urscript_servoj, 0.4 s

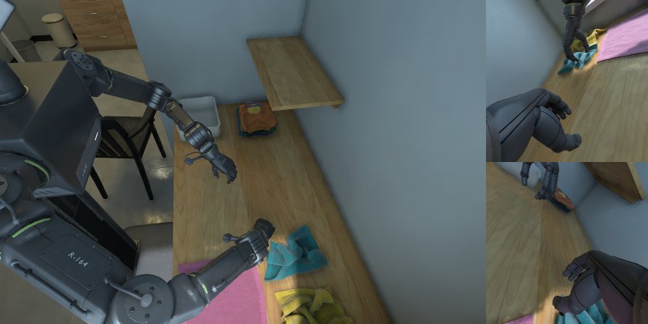R joints 71 41 -104 75 109 -26 -40, 566 -166 81, 2 3 -100, 54 84 3, 36, tips 13 16 104, 17 64 105, 3 64 105, -11 64 102, -23 66 92. L joints 35 36 -63 110 28 -63 34, 468 60 110, 0 1 -100, -84 54 0, 36, tips 13 -15 104, 18 -63 105, 3 -64 105, -10 -65 102, -23 -66 92. Torso joints 812. Base. Camera 463 -461 864, 9 62 -78, 99 -13 2
servoj([1.2343, 0.7194, -1.8220, 1.3158, 1.9058, -0.4460, -0.7053]) # right
rq_move(142) # right
set_thumb([0.013, 0.016, 0.104]) # right
set_index([0.017, 0.064, 0.105]) # right
set_middle([0.003, 0.064, 0.105]) # right
set_ring([-0.011, 0.064, 0.102]) # right
set_little([-0.023, 0.066, 0.092]) # right
servoj([0.6162, 0.6269, -1.0961, 1.9268, 0.4807, -1.0966, 0.5850]) # left
rq_move(143) # left
set_thumb([0.013, -0.015, 0.104]) # left
set_index([0.018, -0.063, 0.105]) # left
set_middle([0.003, -0.064, 0.105]) # left
set_ring([-0.010, -0.065, 0.102]) # left
set_little([-0.023, -0.066, 0.092]) # left
set_torso([0.812])
set_base([0.000, 0.000, 0.0000])

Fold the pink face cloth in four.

servoj([1.1950, 0.7608, -1.7769, 1.3198, 1.9460, -0.4971, -0.8396]) # right
set_thumb([0.013, 0.015, 0.104]) # right
set_index([0.017, 0.064, 0.106]) # right
set_middle([0.003, 0.065, 0.105]) # right
servoj([0.6219, 0.4189, -1.2321, 1.9119, 0.3965, -1.1467, 0.5704]) # left
rq_move(141) # left
set_base([0.000, 0.000, -0.0002])
